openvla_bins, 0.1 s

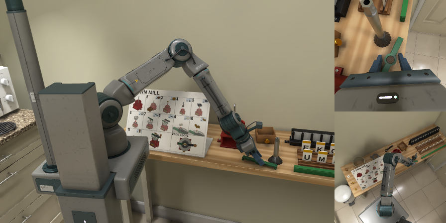R 400 205 1240, 63 74 26, -10 40 -91, 46. Base. Camera 727, -6 -92 -39

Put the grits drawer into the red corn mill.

128 121 126 128 125 127 107 128 128 128
